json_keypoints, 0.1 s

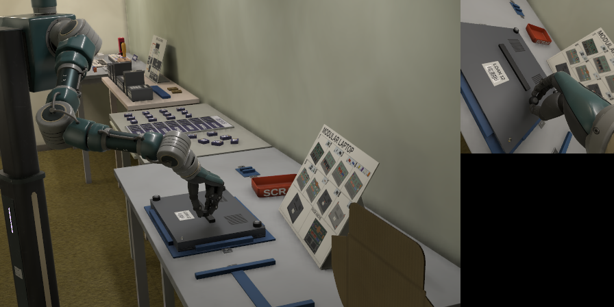R 98 -629 87, 1 0 -100, 100 6 1, 16, tips 15 30 124, 24 62 125, 6 61 125, -10 43 56, -22 41 51. Base. Camera -959 -1834 704, 67 69 -28, 71 -70 -4
{"arm": {"points": [97.0, -628.4, 206.7, 79.7, -629.9, 86.6, 116.1, -627.8, 86.9], "thumb": [15.3, 30.4, 124.4], "index": [23.5, 62.5, 125.2], "middle": [6.4, 61.2, 125.2], "ring": [-10.0, 42.9, 55.8], "little": [-21.8, 41.5, 50.9]}, "base": [0.0, 0.0, 0.000]}

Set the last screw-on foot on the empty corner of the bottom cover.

{"arm": {"points": [43.0, -642.0, 203.1, 32.2, -643.1, 83.1, 54.1, -641.7, 83.2], "thumb": [15.5, 40.5, 122.2], "index": [22.8, 57.8, 124.1], "middle": [6.1, 54.4, 122.4], "ring": [-10.1, 43.2, 55.6], "little": [-21.4, 41.5, 50.9]}}
